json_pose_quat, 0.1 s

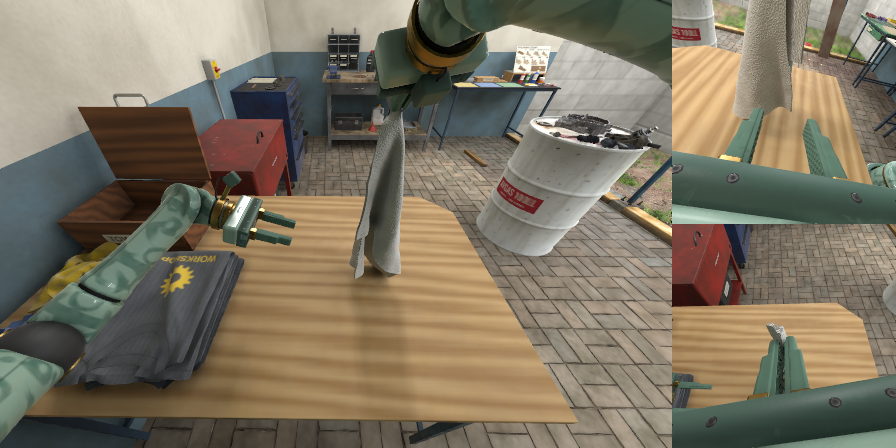R 537 -101 1295, 78 0 -63, 12 -98 15, 4. L 511 108 1037, -2 -94 -35, -100 2 1, 44. Base. Head 0 42. Camera 148 0 1387, 74 0 -67, 0 -100 0
{"right": {"position": [0.537, -0.101, 1.295], "rotation": [0.040, 0.898, 0.088, 0.430], "gripper": 0.004}, "left": {"position": [0.511, 0.108, 1.037], "rotation": [0.410, 0.575, -0.585, 0.399], "gripper": 0.044}, "base": [0.000, 0.000, 0.000], "head": [-0.001, 0.732]}

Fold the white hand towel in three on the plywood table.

{"right": {"position": [0.537, -0.101, 1.296], "rotation": [0.040, 0.898, 0.087, 0.430], "gripper": 0.003}, "head": [-0.002, 0.732]}
